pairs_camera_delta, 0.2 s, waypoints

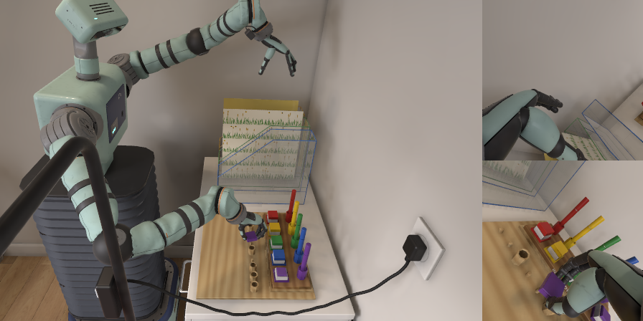R 33 236 1007, -1 83 55, 97 -14 22, 27, tips 12 19 104, 20 58 105, 6 59 105. L 112 -278 1016, -5 84 54, -100 -2 -5, 81, tips 13 10 103, 18 -89 104, 3 -90 105. Camera 799, 5 -84 -54

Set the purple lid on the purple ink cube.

R: position x=+29 y=+16 z=-37 rotation rx=-0.2 ry=+4.6 rz=+3.0 grip=-15 thumb thumb_x=+2 thumb_y=+16 thumb_z=-4 index index_x=-1 index_y=-9 index_z=-2 middle middle_x=-1 middle_y=-7 middle_z=-3 | L: position x=+0 y=+0 z=+0
